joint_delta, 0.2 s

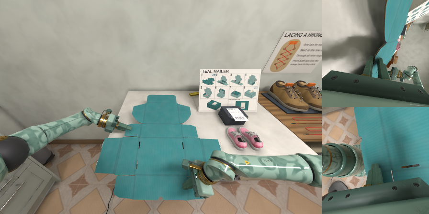R joints 67 50 -99 125 -136 61 -28, 324 -104 839, 1 43 -91, 100 0 1, 0. L joints 73 37 -88 52 -53 75 -42, 580 179 903, 5 -86 -51, -17 -51 85, 14. Torso joints 345. Base. Head 0 38. Camera 150 0 1395, 79 0 -61, 0 -100 0

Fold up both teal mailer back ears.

R500498501497501499499500 L508502498517497494518486 B500500500 E501501
